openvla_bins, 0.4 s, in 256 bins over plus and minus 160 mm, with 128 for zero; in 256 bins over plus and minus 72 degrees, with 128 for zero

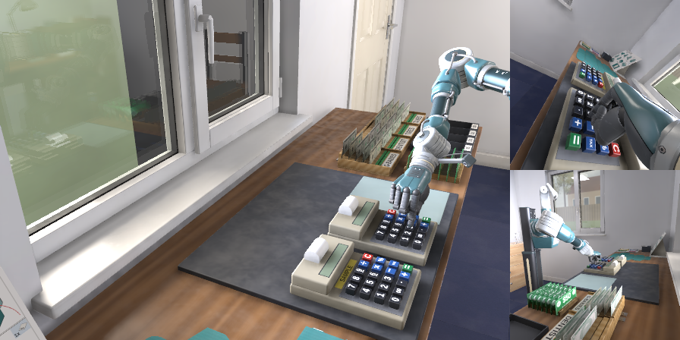R 383 128 1130, -14 98 10, -61 -1 -79, 0, tips 21 44 81, 17 48 124, 6 44 74, -10 41 66, -23 39 59. Base. Camera 1413, -1 -91 -42

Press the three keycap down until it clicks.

128 113 123 128 128 128 0 128 128 128 128 127 128 128 128 128 128 128 128 128 128 128 128 128 128
